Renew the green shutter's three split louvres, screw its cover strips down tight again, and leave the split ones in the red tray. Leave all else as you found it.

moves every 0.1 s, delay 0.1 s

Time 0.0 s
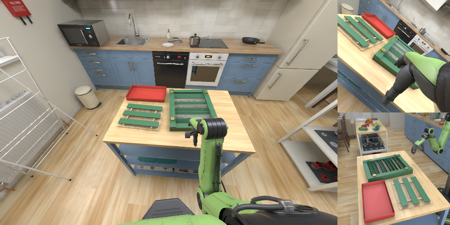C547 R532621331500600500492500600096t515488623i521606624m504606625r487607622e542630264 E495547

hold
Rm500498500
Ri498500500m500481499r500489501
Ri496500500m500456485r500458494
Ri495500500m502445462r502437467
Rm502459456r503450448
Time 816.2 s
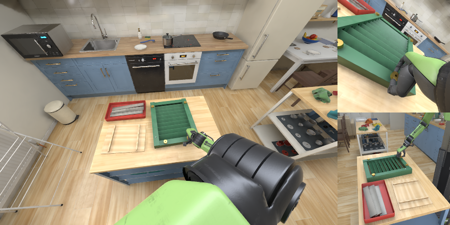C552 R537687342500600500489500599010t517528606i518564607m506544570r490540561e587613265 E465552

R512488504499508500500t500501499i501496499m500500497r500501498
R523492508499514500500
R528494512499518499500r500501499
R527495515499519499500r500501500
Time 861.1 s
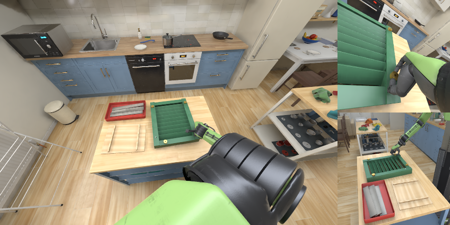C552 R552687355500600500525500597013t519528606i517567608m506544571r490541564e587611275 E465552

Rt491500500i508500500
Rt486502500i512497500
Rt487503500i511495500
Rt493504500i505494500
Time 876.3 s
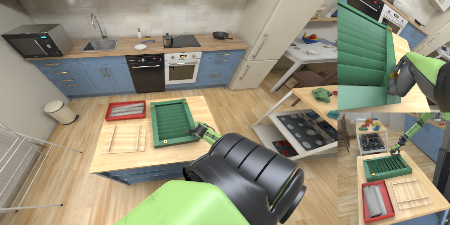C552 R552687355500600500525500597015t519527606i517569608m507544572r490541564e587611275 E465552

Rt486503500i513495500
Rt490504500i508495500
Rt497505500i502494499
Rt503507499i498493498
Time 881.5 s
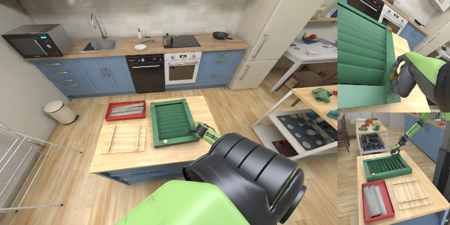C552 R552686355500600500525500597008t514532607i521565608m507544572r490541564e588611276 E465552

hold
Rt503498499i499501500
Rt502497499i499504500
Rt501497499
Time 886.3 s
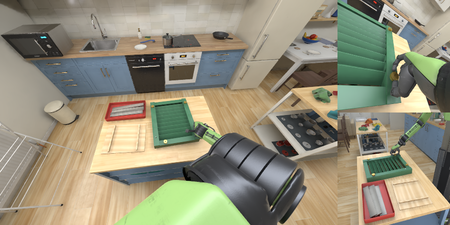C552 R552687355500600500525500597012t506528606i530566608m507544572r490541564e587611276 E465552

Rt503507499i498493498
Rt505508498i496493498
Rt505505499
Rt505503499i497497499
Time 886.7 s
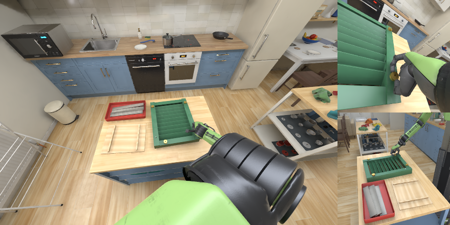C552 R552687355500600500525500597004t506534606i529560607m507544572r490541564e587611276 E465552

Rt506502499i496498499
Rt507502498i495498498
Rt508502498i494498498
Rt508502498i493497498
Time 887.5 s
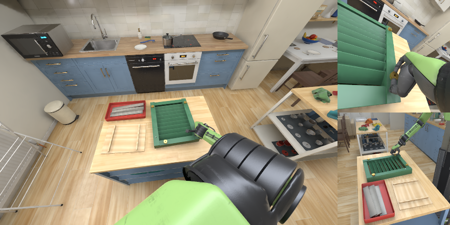C552 R552686355500600500525500597010t517530607i518565608m507544572r490541564e587611276 E465552

Rt502497499i499504500
Rt501497499
Rt496498500i503503500
Rt490500500i509500500
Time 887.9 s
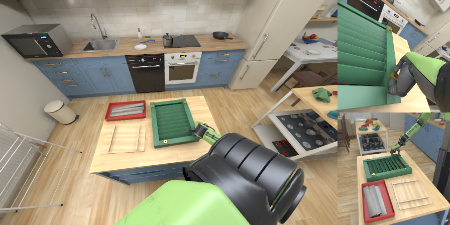C552 R552687355500600500525500597015t519527606i517569608m507544572r490541564e587611275 E465552

Rt486502500i513496499
Rt488503500i511495500
Rt494505500i505494500
Rt501506499i499494499
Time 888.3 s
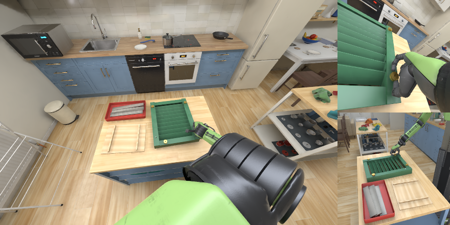C552 R552687355500600500525500597011t504529606i531565608m507544572r490541564e587611276 E465552

Rt505508499i496493498
Rt505505499i496494498
Rt505504499i497497499
Rt505503499i496497499
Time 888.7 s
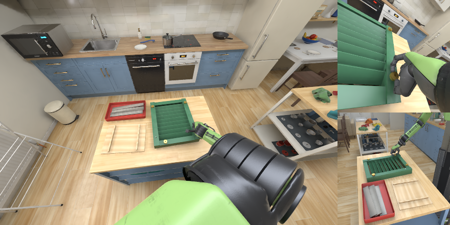C552 R552687355500600500525500597004t506534606i529561608m507544572r490541564e587611276 E465552

Rt506502498i495498498
Rt508502498i495498498
Rt509502498i494497498
Rt509502498i494496498
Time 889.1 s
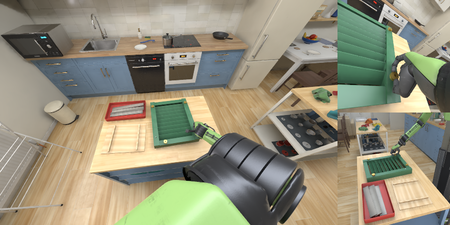C552 R552686355500600500525500597007t510533607i525564608m507544572r490541564e587611276 E465552

Rt508502498i495495498
hold
Rt504498499i498500499
Rt503497499i499503499
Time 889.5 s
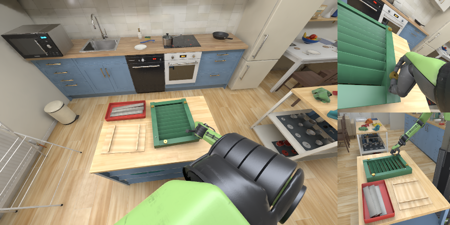C552 R552687355500600500525500597010t517530607i518565608m507544572r490541564e587611276 E465552

Rt502496499i499504499
Rt498497500i501503500
Rt492499500i507501500
Rt487502500i512498500
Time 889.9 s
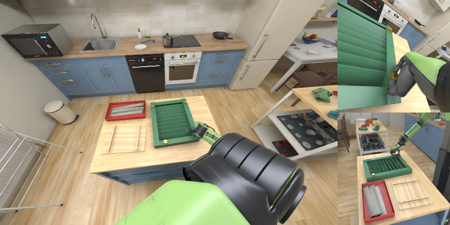C552 R552687355500600500525500597016t518526606i518569608m507544572r490541564e587611275 E465552

Rt486504500i512495500
Rt492504500i507495500
Rt498506499i501494499
Rt504507499i497493499
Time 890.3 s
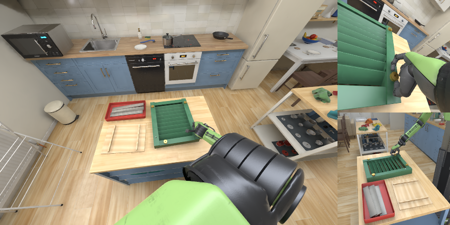C552 R552687355500600500525500597009t504530606i531564608m507544572r490541564e587611275 E465552

Rt505507499i496493499
Rt505504499i497496499
Rt505503499i497497498
Rt506502499i496498498
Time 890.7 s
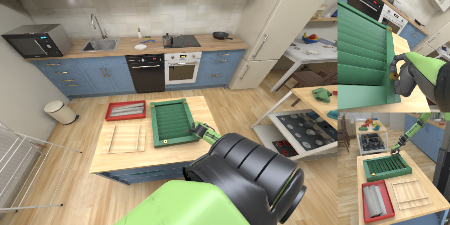C552 R552687355500600500525500597004t506534606i529561608m507544572r490541564e587611276 E465552

Rt508502498i495498498
Rt509501498i494498498
Rt509501498i493497498
Rt509502498i494495498
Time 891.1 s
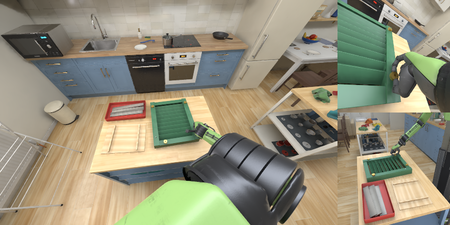C552 R552686355500600500525500597007t511533606i524565609m507544572r490541564e587611276 E465552

Rt508502498
Rt507503498i498494498
Rt504497499i498501499
Rt503496499i498504499
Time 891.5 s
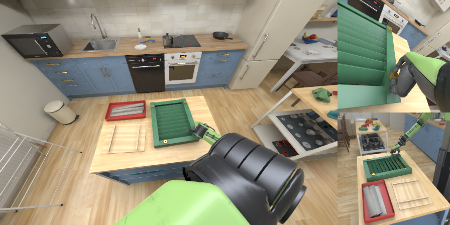C552 R552687355500600500525500597010t517530606i518565609m507544572r490541564e587611276 E465552

Rt501497499i500505499
Rt496498500i505503500
Rt489501500i510499500
Rt486503500i513495500
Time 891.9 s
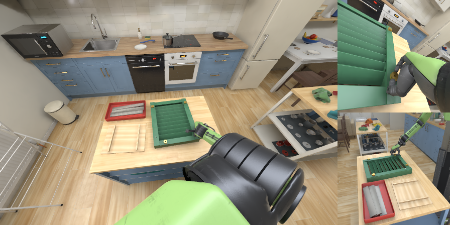C552 R552687355500600500525500597016t516527606i520570608m507544572r490541564e587611275 E465552

Rt489504500i509494500
Rt495505500i503494499
Rt502506500i498493499
Rt505507499i496493498
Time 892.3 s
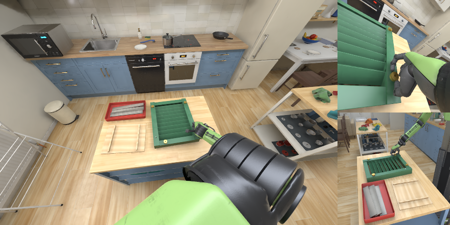C552 R552687355500600500525500597007t504531606i531563607m507544572r490541564e587611275 E465552

Rt505505499
Rt505504499i497497499
Rt506503499i496497499
Rt508502498i495498498
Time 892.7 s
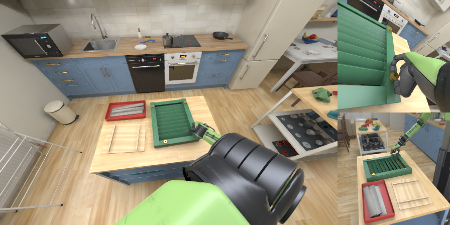C552 R552687355500600500525500597004t505533606i529561608m507544572r490541564e587611276 E465552

Rt510502498i494498498
Rt511502498i493497498
Rt511502497i493496497
Rt511502497i494495497
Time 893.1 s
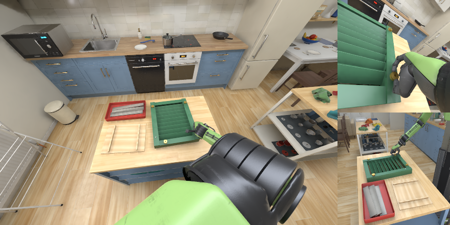C552 R552686355500600500525500597008t509533607i522566609m507544572r490541564e588611276 E465552

Rt510502497
Rt507502498
Rt505499499i500499499
Rt503496500i499503500
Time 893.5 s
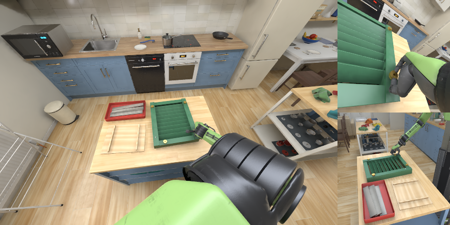C552 R552687355500600500525500597010t517530606i517565608m507544572r490541564e587611275 E465552

Rt502496500i499504500
hold
Rt500499500i500502500
Rt499500500i501501500
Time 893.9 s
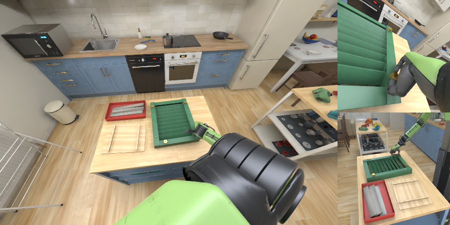C552 R552687355500600500525500597016t519526606i517570608m507544572r490541564e587611276 E465552

hold
Rt500499500i499500500
Rt498498501i499500500m500499502r500499502
Rt498498501
R500499500t498495501i500503500m500500502r500499502
R500495500t499495500
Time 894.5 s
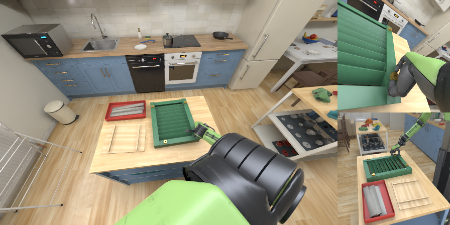C552 R552687355500600500525500597018t517524607i517571608m507543574r490540566e587611275 E465552

R500489500501501499500
R500483500501502499500
R497480499
R482486493500495500500
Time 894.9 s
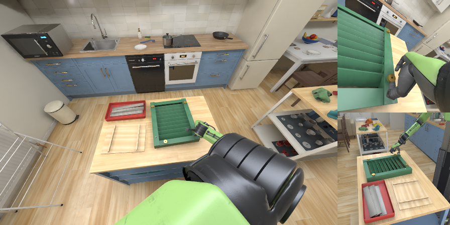C552 R551680355501600502527498596023t517520606i517573608m507544574r490540566e590608277 E465552

R466493488499488500500
R456497484498484501500
R453497483498483501500
R453498483499482501500
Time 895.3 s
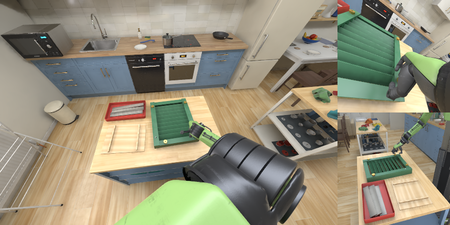C552 R536678350500600500507500600024t517520606i517573608m507544574r490540566e584614272 E465552

R453498483499482501500
R453498483500483501500
R453498482500483501500
R454498482500483500500
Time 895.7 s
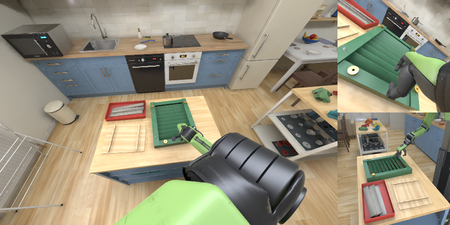C552 R516677343500600499482500598024t517520606i517573608m507544574r490540566e572623265 E465552

R455498482500484500500
R459498485500486500500
R465498487500488500500
R474499490500491500500
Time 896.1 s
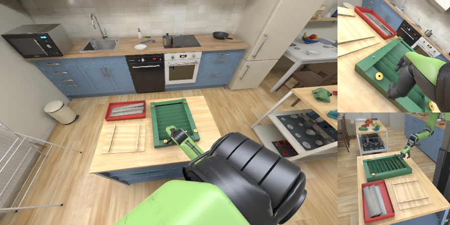C552 R500676337501600500462500593024t517520606i517573608m507544574r490540566e558629259 E465552

R482499493500494501500
R491500496
R497500498500499500500
hold
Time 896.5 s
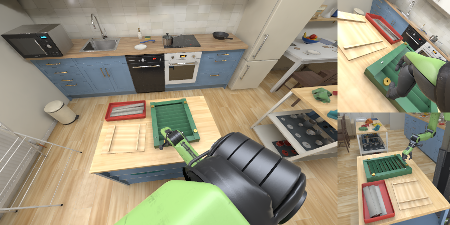C552 R495676335500600500457500590024t517520606i517573608m507544574r490540566e554630257 E465552

hold
R500511500
R501522500
R501527500500499500500
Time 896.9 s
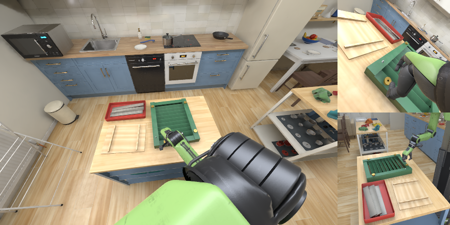C552 R496680335500600500457500590024t517520606i517573608m507544574r490540566e553630256 E465552

R500525500
R500521500
R500515500
R500508500
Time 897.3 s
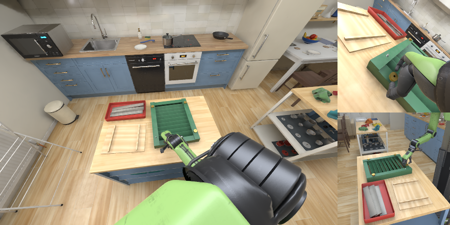C552 R496689335500600500456500590024t517520606i517573608m507544574r490540566e552630256 E465552

hold
hold
Rt500504500i500495500
Rt500505500
Ri501495500
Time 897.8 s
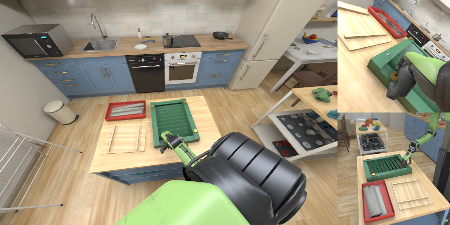C552 R496690335500600500456500590020t516522606i517570608m507544574r490540566e552630256 E465552

Rt501503500i501495500
Ri501495500
Rt500502500i500495500
Rt500503500i500495500
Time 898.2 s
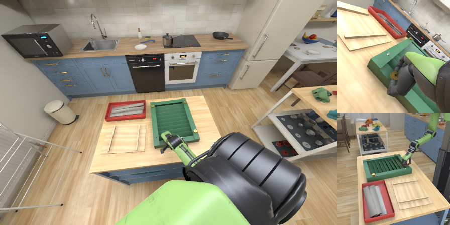C552 R496690335500600500456500590013t517526607i518564608m507544574r490540566e552630256 E465552

Rt500501500i500499500
Rt500501499i500498498m500500499r500500499
Rt500504498i501495497m500500497r500500497
R500499500t500505498i501494497
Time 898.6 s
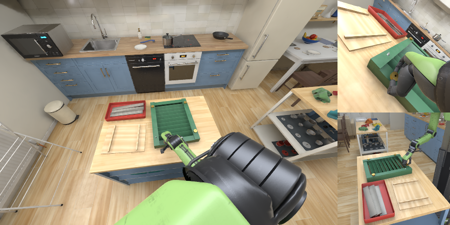C552 R496690335500600500456500590011t517527606i518563608m507544573r490540565e552630256 E465552

R500496500m500500497r500500497
R500492500t500505498i501492497m500500497r500500497
R499487500m500500497
R496485500t501505498m500500497r500500497
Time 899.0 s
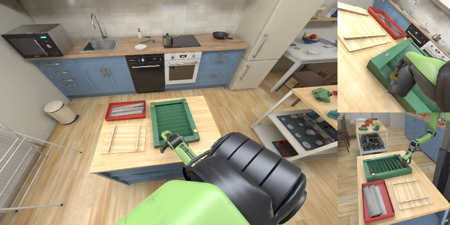C552 R496687335500600500456500590010t517529606i518563608m507544569r490540561e552630256 E465552

R478487500499497501500m500500497
R459490502499494502500m500500497r500501497
R456492510500493501500
R467495518500495500500m500500497r500501498
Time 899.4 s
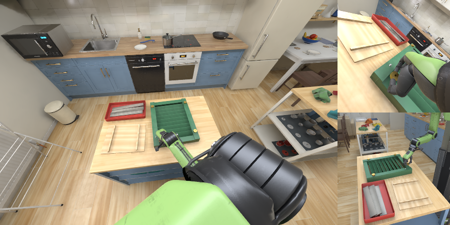C552 R483682337499600499450500587010t518529607i518563608m507544565r490541558e542632259 E465552

R481498519501497499500
R492499515501498499500m500501498r500501499
R498499508
hold
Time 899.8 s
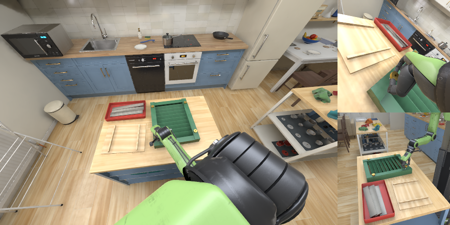C552 R478682343500600500448500585010t518529607i518563608m507545563r490542557e536632264 E465552

hold
R500504500
R500508501
R500508501
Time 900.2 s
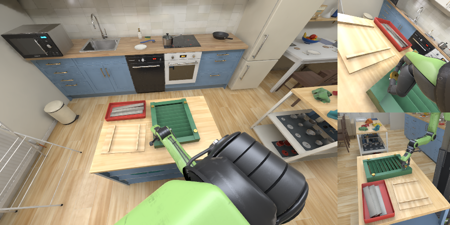C552 R478683343500600500448500585010t518529607i518563608m507545563r490542557e536632265 E465552

R500506500
R500505500
R500504500
R500505500
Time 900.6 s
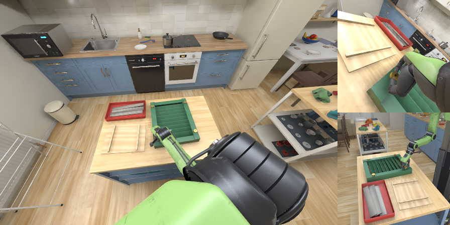C552 R478685343500600500448500585010t518529607i518563608m507545563r490542557e536632265 E465552

R500505500
R500503500
hold
hold
hold
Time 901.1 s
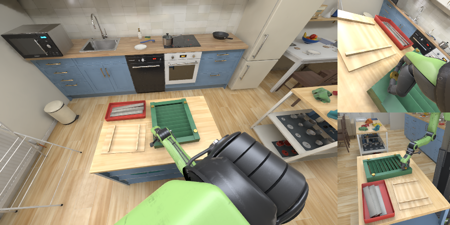C552 R478687343500600500448500585010t518529607i518563608m507545563r490543556e536632265 E465552

Rt499504498r500501499
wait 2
Rt500502499i500499499m500500501r500499502
Rt501498500i500504500m500500502
Rt499497500i501504500m500500503r500499503
Rt495498500i506502500
Rt490500500i510499500m500500502r500500502
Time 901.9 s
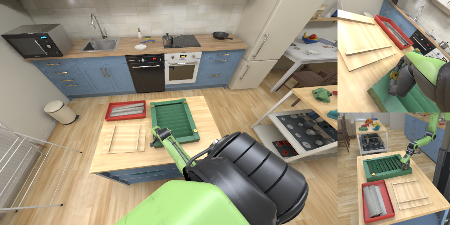C552 R478687343500600500448500585014t516527607i520567608m507545566r490542559e536632265 E465552

Rt488502500i511496500m500500502r500500502
Rt491504500i507495500
Rt497505500i502494500m500500502
Rt502507499i497493498r500499501
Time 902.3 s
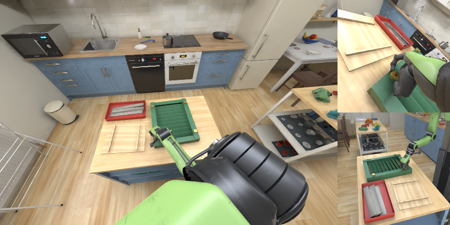C552 R478687343500600500448500585008t505530607i530562608m507545568r490542560e536632265 E465552

Rt505507499i496493498
Rt505505499r500500501
Ri497496498
Rt506503499i496497498m500500501
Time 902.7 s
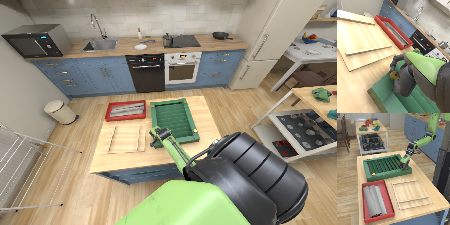C552 R478687343500600500448500585004t507533607i529560608m507545569r490541562e535632265 E465552

Rt507503498i495497498
Rt507502498i494497498
Rt508502497i494496497r500500501
Rt508502497i495495497
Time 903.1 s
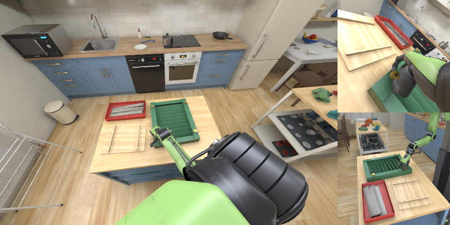C552 R478687343500600500448500585007t512532607i523564609m507545569r490542562e535632265 E465552

Rt507503497i496494497
hold
Rt503498499i498499499
Rt502497499i499502499
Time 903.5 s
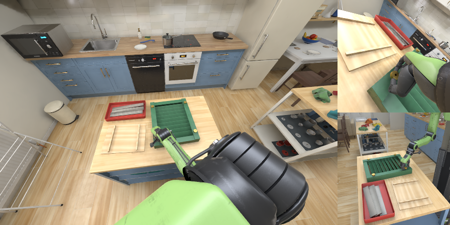C552 R478687343500600500448500585010t517530607i518565609m507545569r490542563e535632265 E465552

Rt501496499i500503499
Rt497498500i504502500
Rt491500500i508500500
Rt488502500i511497500
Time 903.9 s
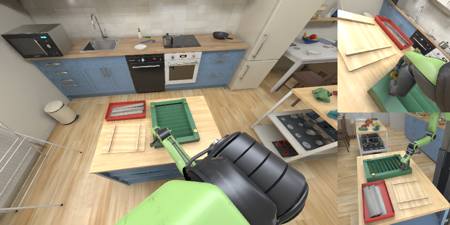C552 R478687343500600500448500585014t514527606i522567608m507545569r490542563e536632265 E465552

Rt489503500i510496500
Rt495504500i505495500
Rt501506500i499494499
Rt504508499i495492498
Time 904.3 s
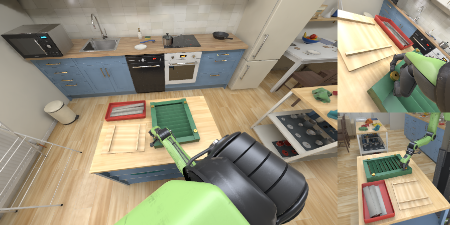C552 R478687343500600500448500585007t505531606i530561608m507545569r490542563e536632265 E465552

Rt505506499
Rt505504499
Rt505503499i496496498
Rt506503498i496497498
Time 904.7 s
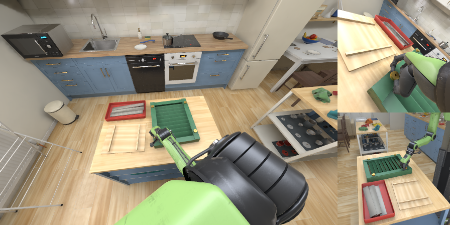C552 R478687343500600500448500585005t507533607i528560608m507545569r490542563e536632265 E465552

Rt507503498i495497498
Rt508502498i495496498
Rt508502498i494496498
Rt507503497i495495497
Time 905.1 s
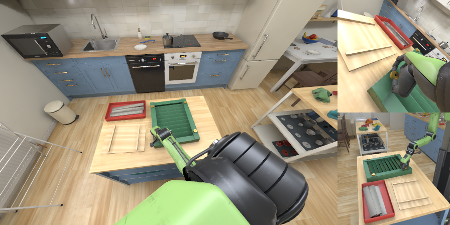C552 R478687343500600500448500585008t513531608i522564609m507545569r490542563e535632265 E465552

Rt506503497
Rt503498499i498499499
Rt502498499i499501499
Rt501497499i499503499
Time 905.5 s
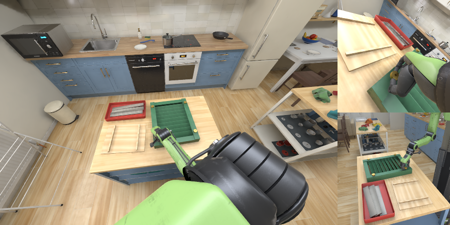C552 R478687343500600500448500585011t517529607i518565608m507545569r490542563e535632265 E465552

Rt499498500i502503500
Rt494499500i506501500
Rt489501500i510498500
Rt488503500i511496500
